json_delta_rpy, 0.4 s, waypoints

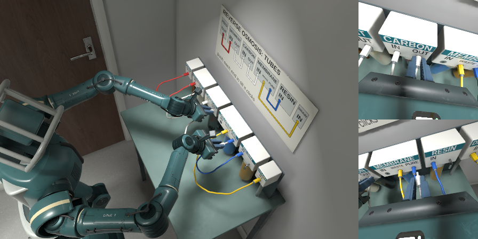R 682 -169 244, 81 0 -59, 0 -100 0, 12. L 741 20 209, 79 0 -61, -1 -100 0, 12. Base. Camera 245 -683 1339, 26 52 -82, 90 -44 0

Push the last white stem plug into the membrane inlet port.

{"right": {"position": {"x": -0.1, "y": 0.0, "z": -0.1}, "grip": 0.00}, "left": {"position": {"x": -1.2, "y": -0.6, "z": 0.0}, "rotation": {"roll": 0.0, "pitch": -0.1, "yaw": 0.0}, "grip": 0.24}}
